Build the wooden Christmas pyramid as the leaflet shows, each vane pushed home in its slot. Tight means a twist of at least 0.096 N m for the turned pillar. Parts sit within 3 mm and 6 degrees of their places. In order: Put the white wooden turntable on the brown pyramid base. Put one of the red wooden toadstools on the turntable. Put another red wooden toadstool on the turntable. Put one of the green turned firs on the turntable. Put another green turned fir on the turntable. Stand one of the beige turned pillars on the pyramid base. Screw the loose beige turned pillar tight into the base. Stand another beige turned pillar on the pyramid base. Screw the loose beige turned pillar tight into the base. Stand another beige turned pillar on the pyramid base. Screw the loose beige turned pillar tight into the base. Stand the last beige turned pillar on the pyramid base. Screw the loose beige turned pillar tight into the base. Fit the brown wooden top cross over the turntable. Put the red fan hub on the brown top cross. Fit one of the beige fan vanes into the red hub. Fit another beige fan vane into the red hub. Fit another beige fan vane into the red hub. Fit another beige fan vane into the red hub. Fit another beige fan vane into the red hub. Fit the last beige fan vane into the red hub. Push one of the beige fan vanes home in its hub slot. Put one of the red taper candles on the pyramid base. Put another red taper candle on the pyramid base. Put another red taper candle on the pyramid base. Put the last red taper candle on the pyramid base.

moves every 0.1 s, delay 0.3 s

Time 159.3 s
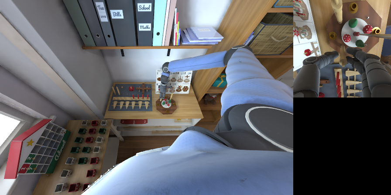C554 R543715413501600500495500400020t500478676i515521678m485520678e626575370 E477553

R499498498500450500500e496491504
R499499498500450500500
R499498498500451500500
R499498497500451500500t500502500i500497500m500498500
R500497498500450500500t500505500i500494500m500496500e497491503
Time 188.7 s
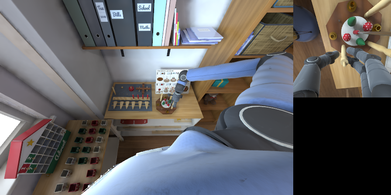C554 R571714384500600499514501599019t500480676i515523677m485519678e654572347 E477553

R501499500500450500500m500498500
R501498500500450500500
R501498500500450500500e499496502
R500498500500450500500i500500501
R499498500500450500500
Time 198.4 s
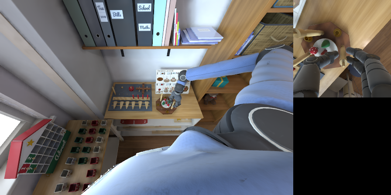C554 R571715386500600501561500421020t500478677i515520678m485521678e651566352 E477553

R499498498500450500500
R499498498500456500500t500505500i500496500m500494499
R499498497500475500500t500505500i500496500m500494499
R500498498500492500500t500502500i500496500m500498500
R500498499500499500500t500500499i500496500m500499500
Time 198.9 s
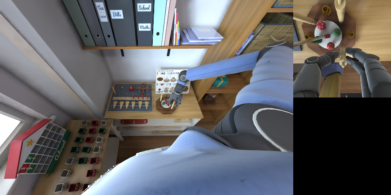C554 R570714386500600501600500500013t500482677i515518678m485517679e650563353 E477553

R500499499t500500499i500495500
Ri500495500m500500499
Rt500502499i500500499m500498499
R499498499500506500500t500506498i500499499m500496499
R499498499500524500500t500508497i500497498m500494498
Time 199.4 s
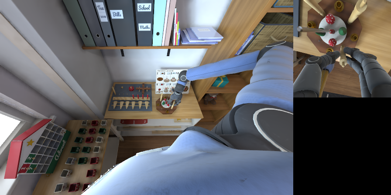C554 R570714385499600501597500522008t500483677i515512678m485514678e651563352 E477553

R499498500500541500500
R500498500500549500500t500507497i500495498m500494498e500503499
R500498500501550500500t500508497i500494498m500493498
R500498500501550499500t500509497
R500498500500550499500
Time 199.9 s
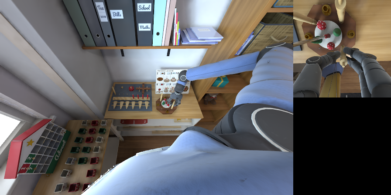C554 R570714386499600500598501482006t500485676i515512678m485513678e651564352 E477553

R500498500500550500500i500494497m500492497e500502500
R501498500501550500500
R501498500501550500500
R501498499500550500500
R501498499500549500500e500503499
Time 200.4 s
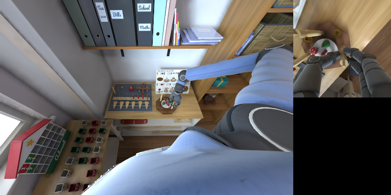C554 R571714386500600501546500411005t500485676i515512678m485513678e651565352 E477553

R501498499500549499500
R501498499500550499500
R501499498501550500500
R500499498501550500500e502503497
R500498498500550500500
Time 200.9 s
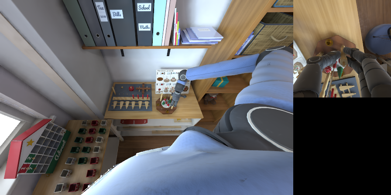C554 R571714386501600500458500409004t500485676i515512677m485513678e652567351 E477553

R500498498500550500500
R500499497500550500500e500502499
R500499497500550500500
R499498498500550500500
R499498497500550499500
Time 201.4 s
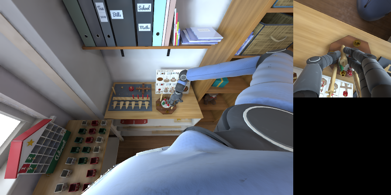C554 R572715386500600499402500478004t500485676i515512677m485512678e653569349 E477553

R499499497500549499500
R498499498501549500500e501502498
R498498498501550500500
R498498498500550500500
R498499498500550500500
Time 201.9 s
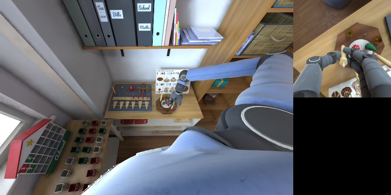C554 R572715385500600499422501563004t500485676i515511677m485512678e654571348 E477553

R498499498500550500500e501501499
R498498498501550500500
R498498499500541500500t500505498i500497499m500495498
R499498498500522500500t500501500i500499500m500499500
Rt500499500i500501500m500501500
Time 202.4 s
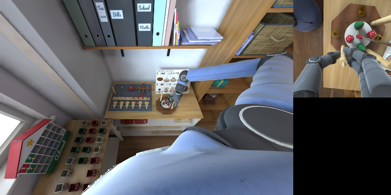C554 R571715385499600499503501600004t500485676i515511677m485512678e655572347 E477553

Rt500497500i500503500m500503500
R499499499t500496500i500504500m500504500
hold
hold
hold
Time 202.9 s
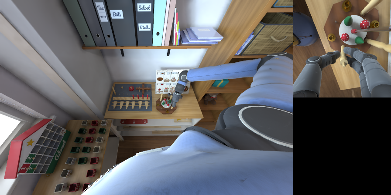C554 R571715385499600500531501595009t500483677i515514677m485515678e655572346 E477553

R500498498500491500500t500498500i500503500m500503500
R500498499500472500500i500504500
R501498499500457500500t500498500e499496502
R501498500500451500500
R501498500500450500500
R500499499500450500500
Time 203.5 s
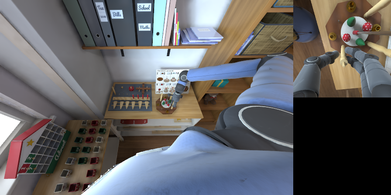C554 R571715385499600499513501599017t500479677i515518678m485519678e655572346 E477553

R500499499500450500500e498497503
R501498500500450500500
R500498501500450500500
R500498500500451500500
R499498500500451500500e497498503
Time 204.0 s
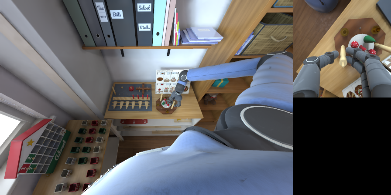C554 R571715385500600499430501571019t500478677i515520678m485520678e654571348 E477553

R500498500500450500500
R499499500500450500500
R499499499500451500500e498497503
R499498500500451500500
R498498501500450500500
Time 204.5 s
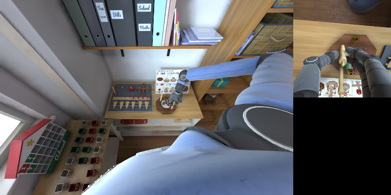C554 R572715386500600499401500489019t500478677i515520678m485520678e653569349 E477553

R498499499500450500500e497498503
R498498499500450500500
R498498499500450500500
R498499499500451500500e499497502
R499498499500451500500
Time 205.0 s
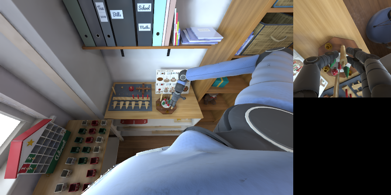C554 R571715386501600500448500415019t500478677i515520678m485520678e652568350 E477553

R499498499500450500500
R499499498500450500500e500497501
R498499497500451500500
R498498498500451500500
R499498497500450500500e499497501
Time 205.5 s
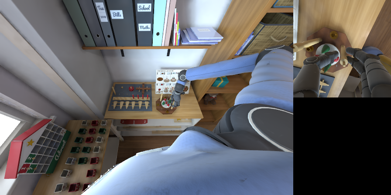C554 R571715387501600501535500406019t500478677i515520678m485520678e651566351 E477553

R499498497500450500500t500505500i500497501m500495500
R499498498500450500500i500496501m500494500
R500499497499451500500t500506500m500494500e499495502
R500498498500463500500t500506500i500494500m500494500
R499498499500482500500t500501500i500494500m500494500
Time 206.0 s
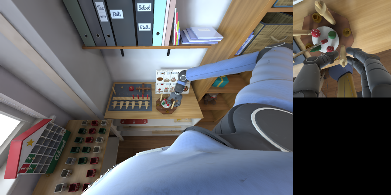C554 R570714386500600501595500470018t500479677i515520678m485519678e651564352 E477553

Ri500494499m500499499
Ri500494499
Rt500506498i500498499m500495498
Rt500510497i500496498m500493498
Rt500510496m500492498
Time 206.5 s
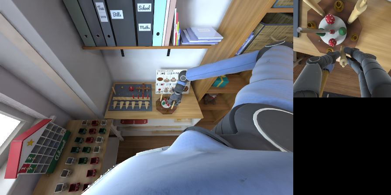C554 R570715386500600500598500522008t500483677i515513679m485513679e650563353 E477553

Ri500496498
R500498499500505500500t500511496i500494498m500491497
R500498499500522500500t500515494i500490496m500487495
R500498500501540500500t500516493m500486495
R500498500501548500500t500518492i500489495m500485494
R500498500501550500500t500520491i500487494m500484493e500503499
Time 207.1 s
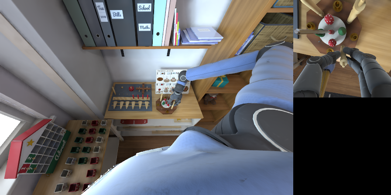C554 R570715386500600500599500515005t500485677i515511678m485512679e650563353 E477553

R500498500500550500500t500522489i500485493m500483492
R500498500500550500500
R501498500500550500500
R501498499501550500500e500502499
R501498499501549499500
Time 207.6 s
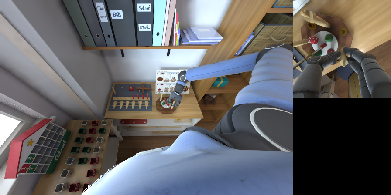C554 R570715386500600501575500434002t500486677i515511678m485511678e651565352 E477553

R501498499500549499500
R501498498500550500500
R501498498501550500500
R501498498501550500500e502501498
R500498498500550500500
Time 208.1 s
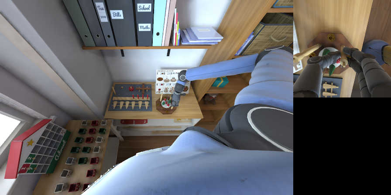C554 R571715386501600500494500400002t500486677i515511678m485511678e651567351 E477553

R500498498500549500500
R500498497500549499500
R499498497500550499500
R499498497500550500500e501500499
R499498497501550500500
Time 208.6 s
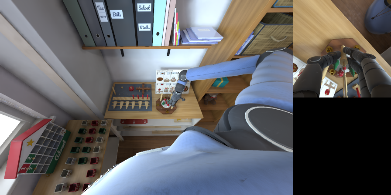C554 R572715386500600500418500443002t500486677i515511678m485511678e653568349 E477553

R499498497501550500500
R499498497500550500500
R499498498500549500500
R498498498500549500500e500502499
R498498498500550500500
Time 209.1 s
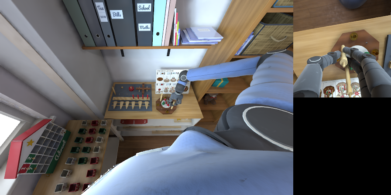C554 R572715385500600499405500530002t500486677i515511678m485511678e654570348 E477553

R498498499500550500500
R498498499500550499500
R498498499500550499500e500502500
R498498499500550500500
R498498499501542500500t500520490i500486494m500485493
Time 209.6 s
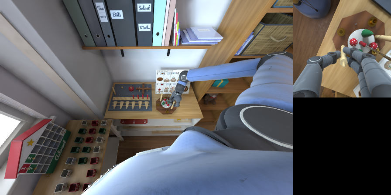C554 R571715385499600499465501594002t500486677i515511678m485511678e655571347 E477553

R499498499501523500500t500512494i500493496m500492496
R499498499500507500500t500500498i500503499m500503499
Rt500494500i500508500m500508500
Rt500494500i500508501m500508500
Rt500494501i500507502m500507501
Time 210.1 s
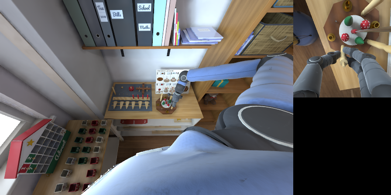C554 R571715385499600500530500595003t500486677i515511677m485511678e655573346 E477553

Rt500498500i500503500m500503500
Ri500501500m500501500
R500498499500493500500t500499500i500501500m500501500
R501498499500474500500
R501498499500458500500e499496502
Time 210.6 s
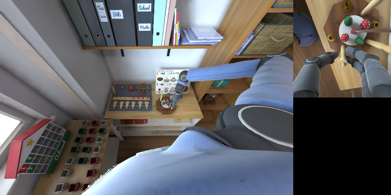C554 R571715385499600500530501595018t500479677i515519678m485520678e655573346 E477553

R501499499500451500500
R500498500500450500500
R500499499500450500500
R501498499500451500500e498496503
R501498500500451500500
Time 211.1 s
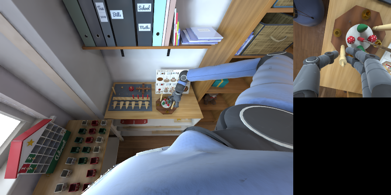C554 R571715385499600499470501595020t500478677i515520678m485520678e654571347 E477553

R500498501500450500500
R500499500500450500500
R499498500500450500500e497498503
R499498500500450500500
R499498500500451500500
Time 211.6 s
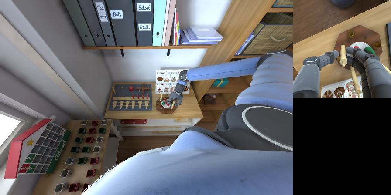C554 R572715385500600499406501535020t500478677i515520678m485520678e654570348 E477553

R500499499500451500500e497498503
R499498500500450500500
R498498500500450500500
R498498499500450500500e497497503
R498498499500450500500
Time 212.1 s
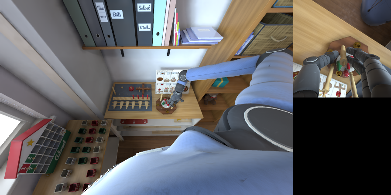C554 R572715386501600500415500448020t500478677i515520678m485520678e653569349 E477553

R498498500500451500500
R498499499500451500500
R498499499500450500500e499497502
R499499498500450500500
R499498498500451500500
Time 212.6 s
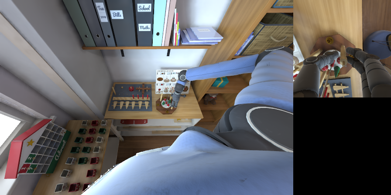C554 R571715387501600500489500401020t500478677i515520678m485520678e652567351 E477553

R499498497500451500500e498496502
R499498498500450500500
R498498499500450500500
R499499497500450500500t500503500i500496500m500497500
R499498497500450500500t500505500i500495500m500495500e499497501
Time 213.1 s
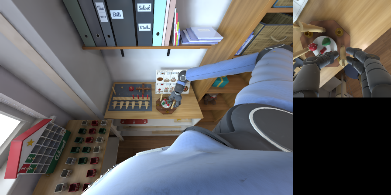C554 R570715386500600501572500430020t500478677i515520678m485520678e651566352 E477553

R500498497500451500500t500505500i500494500
R499498498500462500500t500505500i500494500m500495500
R500499498500480500500t500505500i500494500m500495500
Rt500499500i500494500m500495500
Rt500499500i500494500m500500499
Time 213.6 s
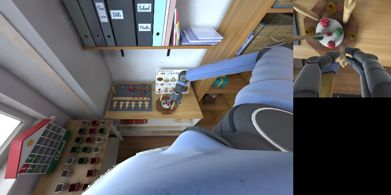C554 R570715386500600501599500512011t500482677i515515678m485516678e651564352 E477553

Rt500506497i500497498m500496498
Rt500516494i500493496m500491496
Rt500518493i500491495m500489496
R499498499500511500500t500518493i500490496m500488496
R500498499500531500500t500518492i500489495m500487495e501499500
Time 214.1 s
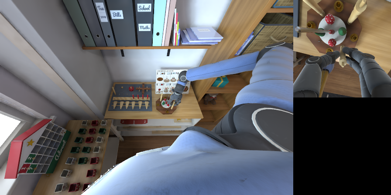C554 R570715386499600501598500522006t500483677i515510678m485514678e651564352 E477553

R500498500500545500500t500520491i500488495m500485494
R500498500500550500500t500521490i500487494m500484493
R501498500500550500500
R501498500501550500500t500520490e501503498
R501498500501550500500
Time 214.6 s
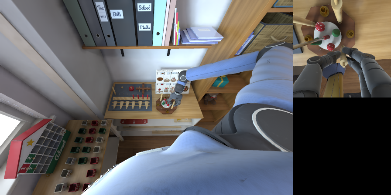C554 R570715386500600501597501476002t500486676i515509677m485513678e651564352 E477553

R501498500500550500500
R501498499500550500500
R501498499500550499500e500503500
R501498499500550499500
R501498499501550499500
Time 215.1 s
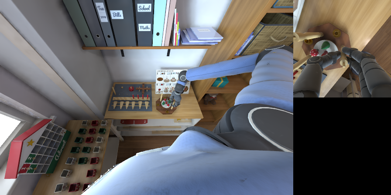C554 R571715386500600501540500408002t500486676i515509677m485513678e652566351 E477553

R501498499501550500500e502503497
R501498498501550500500
R501498498500550500500
R500498498500550500500e501504498
R500498498500550499500
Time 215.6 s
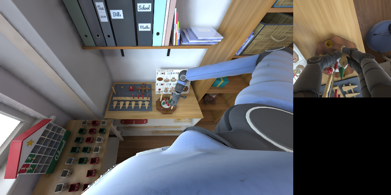C554 R572715386501600500452500412002t500486676i515509677m485513678e652568350 E477553

R500498498500550499500
R499498498501550500500e501502498
R499498498501545500500
R499498498500534500500
R499498498500525500500
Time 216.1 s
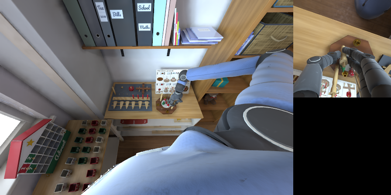C554 R572715386501600499401500485002t500486676i515509677m485513678e653569349 E477553

R499498498500520499500
R499498498500519499500t500516492i500491496m500487494
R499498499500520500500t500514494i500493497m500489496
R499498498500520500500t500515493i500492497m500488495
R499498498500520500500t500517492i500491496m500486494e500499500
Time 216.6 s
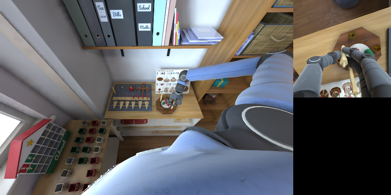C554 R572715385500600499407501538002t500486676i515508677m485513678e654570348 E477553

R499498499500518500500t500519491i500489495m500484493
R499498499500513500500t500520490i500489495m500483493
R499498499500508500500i500488494m500484493
R499498499500506500500
R499498499500507500500
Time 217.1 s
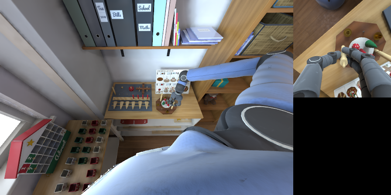C554 R572715385500600499426501567001t500486676i515507677m485513678e654571348 E477553

R499497499501507500500
R499497499501507500500
R499498499500507500500
R499498499500507500500
R499497499500507500500
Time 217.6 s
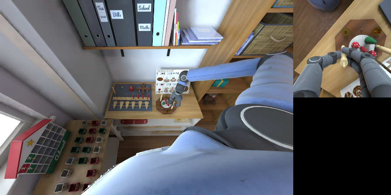C554 R572715385500600499434500575000t500487676i515506676m485513678e654571347 E477553

R499497499500507500500
R500498499500499500500
hold
hold
R499498499
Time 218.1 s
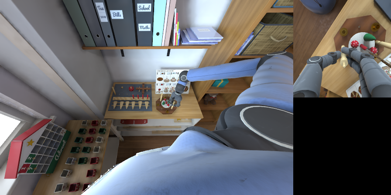C554 R571715385500600499443500582000t500487676i515506676m485514678e654571347 E477553

hold
Rt500516492i500491496m500486494
Rt500507497i500496498m500494498
Rt500499500i500501500m500501500
Rt500498500i500502500m500502500
Rt500497500i500503500m500503500
Rt500497500i500505500m500504500
Rt500490500i500516501m500509500
Ri500519501m500510499
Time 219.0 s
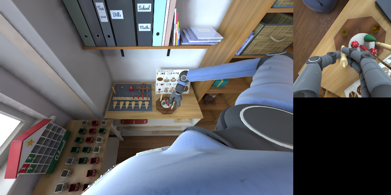C554 R571715385500600499440500580004t500484676i515507676m485516678e654571347 E477553

Rt500494500i500519501m500505500
Ri500507501m500501500
Rt500498501m500500501
R500492498t500498500
R500484498m500501500
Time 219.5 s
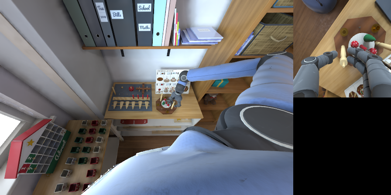C554 R571715385499600499440500580029t500475676i515527677m485525678e654571347 E477553

R498483498503499500500t500499500
R495488497506496501500
R484494493508489502500
R471497489510481502500
R455500486510475501500
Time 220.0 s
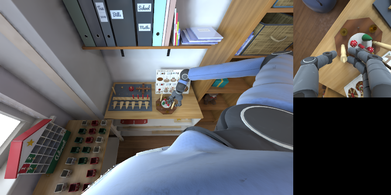C554 R571710385499600502439498580030t500473676i515526678m485525678e656570345 E477553

R443503484508472500500e476513523
R435504485505471499500e464516533
R433504487503471498500e456517537
R434504491501471497500e450518538
R434503495501471496500e444516539
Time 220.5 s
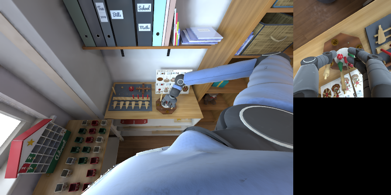C554 R550711379494599516414487548031t500473677i515526678m485526678e652573350 E477553

R434502502500471496500e439512538
R435501508499471495500
R436500516498471494500
R437499522498471494500
R439499527498472495500e433498526
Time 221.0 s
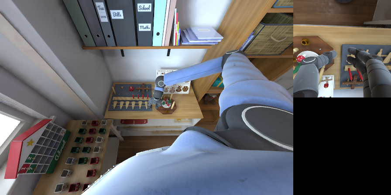C554 R516713377492599513400493497031t500473677i515526678m485526678e624582370 E477553

R441499531498472496500e434495522
R443500533498472496500e434495518
R443501534498472496500
R444501534499472497500
R444501534500473498500
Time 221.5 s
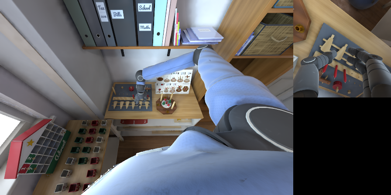C554 R484714391497600506415500447031t500473677i515526678m485526678e587582386 E477553

R444502534500474499500e436497503
R444502535500476499500e433496500
R444501536501478499500e432498496
R445501535502479499500e431500492
R447500534502481499500e429501488
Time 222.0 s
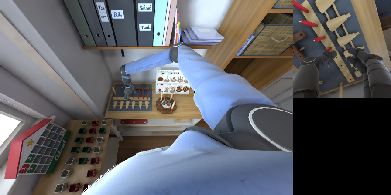C554 R455716410499600502451501413031t500473677i515526678m485526678e553580390 E477553

R448500534502484500500e430504483
R453500531502486500500
R459499527502488500500
R466500522502491500500
R473500518502494500500
